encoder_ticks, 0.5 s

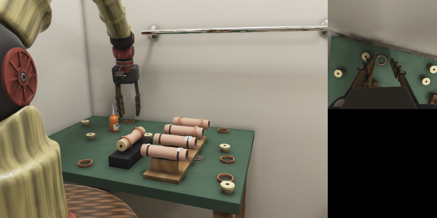R joints 6 47 17 58 -1 49 2, 831 -81 51, 15 -3 -99, -13 -99 1, 49. Torso joints 150. Camera -233 -183 336, 97 -3 -26, -4 -100 -2
2111,2583,2242,2708,2039,2601,2075,49,150

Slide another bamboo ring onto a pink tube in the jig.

2108,2601,2249,2702,2037,2582,2079,49,150
